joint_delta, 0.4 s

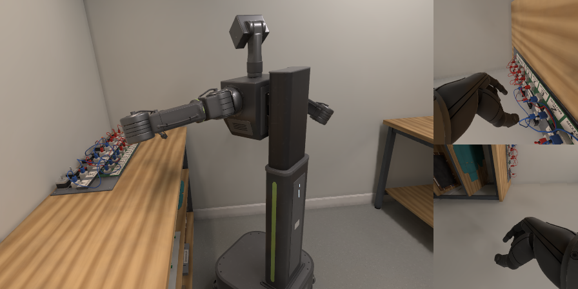R joints -49 38 61 133 68 -48 -58, 345 -496 138, 51 -52 -68, 78 61 12, 17, tips 13 19 104, 13 60 105, 5 36 62, -8 34 55, -18 33 50. L joints 75 74 -90 129 7 -56 27, 539 300 152, 62 54 -57, -72 67 -16, 29, tips 13 -11 104, 13 -68 106, 5 -37 62, -8 -33 55, -18 -33 50. Torso joints 686. Base. Camera -546 923 526, 63 -69 -36, -76 -65 -6

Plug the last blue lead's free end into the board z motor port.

done
